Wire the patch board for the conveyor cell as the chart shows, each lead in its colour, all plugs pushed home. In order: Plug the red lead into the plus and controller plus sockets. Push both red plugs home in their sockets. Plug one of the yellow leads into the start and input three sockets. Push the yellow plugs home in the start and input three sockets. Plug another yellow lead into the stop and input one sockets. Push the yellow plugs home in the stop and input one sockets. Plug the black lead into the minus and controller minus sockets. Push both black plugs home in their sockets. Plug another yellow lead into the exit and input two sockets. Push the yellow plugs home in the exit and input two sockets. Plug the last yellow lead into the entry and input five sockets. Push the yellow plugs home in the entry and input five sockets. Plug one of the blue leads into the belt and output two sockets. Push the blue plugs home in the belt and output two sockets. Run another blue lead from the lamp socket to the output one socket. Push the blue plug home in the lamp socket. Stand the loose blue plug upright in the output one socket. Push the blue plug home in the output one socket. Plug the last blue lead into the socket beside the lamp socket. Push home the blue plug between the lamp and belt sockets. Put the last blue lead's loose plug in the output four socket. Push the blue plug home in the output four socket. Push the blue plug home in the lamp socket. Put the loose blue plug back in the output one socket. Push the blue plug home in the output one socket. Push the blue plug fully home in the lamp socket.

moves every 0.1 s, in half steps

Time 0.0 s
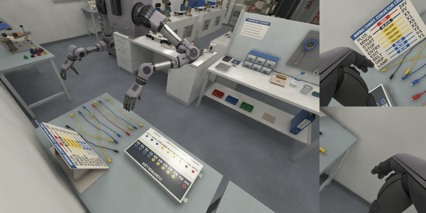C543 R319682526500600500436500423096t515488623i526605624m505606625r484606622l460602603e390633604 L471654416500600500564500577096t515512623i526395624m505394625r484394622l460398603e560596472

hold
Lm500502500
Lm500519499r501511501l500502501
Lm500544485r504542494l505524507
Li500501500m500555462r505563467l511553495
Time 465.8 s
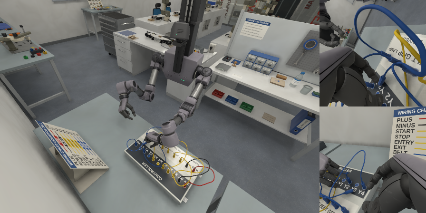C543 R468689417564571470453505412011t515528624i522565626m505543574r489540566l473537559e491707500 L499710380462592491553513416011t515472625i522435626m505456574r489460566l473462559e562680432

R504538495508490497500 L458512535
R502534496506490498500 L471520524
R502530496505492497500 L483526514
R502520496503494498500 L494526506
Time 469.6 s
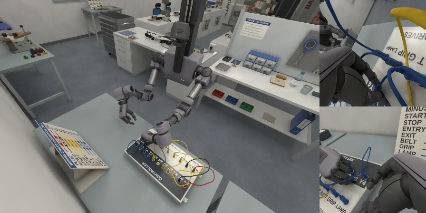C543 R469698416568571480461512409011t515528624i522565626m505543574r489540566l473537559e489707500 L493719386462592491553513416001t514466625i521442626m505456568r488459561l473462555e559684437

L502482499t502490497m500500498r500500498l500499498
L504468495r500499497
L511460488m500499497l500499498
L523454477502498499500
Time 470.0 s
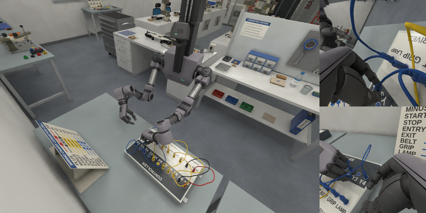C543 R469698416568571480461512409011t515528624i522565626m505543574r489540566l473537559e489707500 L493714385462592491553513416001t514465625i521443626m505456566r488458559l472461554e559683436

L535460467505494497500r500500499
L543466459511486495500
L543470457516480494500
L535472459520476494500
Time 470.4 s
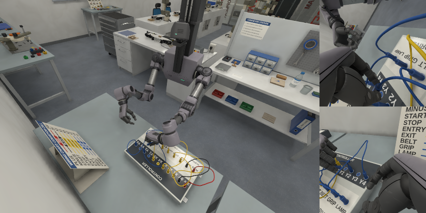C543 R469698416568571480461512409011t515528624i522565626m505543574r489540566l473537559e489707501 L502706377466594494560517422001t514465625i521443626m505455565r488458557l472460553e564676430

L526476463523472492500
L515480473523468492500
L510484479522468490500
L504488485522468490500
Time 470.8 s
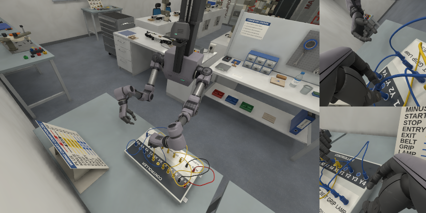C543 R469698416568571480461512409011t515528624i522565626m505543574r489540566l473537559e489707500 L506701371472596503576524440001t514465625i521443626m505455565r488458557l472460553e567670426

L503488486525470491500
L502488484523470492500
L500488486523470492500
L499490488522468490500
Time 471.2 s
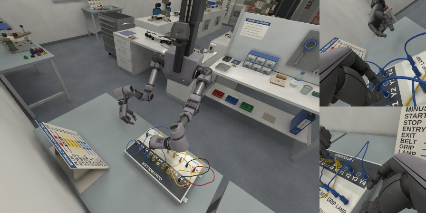C543 R469698416568571480461512409011t515528624i522565626m505543574r489540566l473537559e489707501 L506699369476596514589527463001t514465625i521443626m505455565r488458557l472460553e568665424

L501492490522470490500
L499494488523470492500
L499494488523470492500
L498494489522468490500
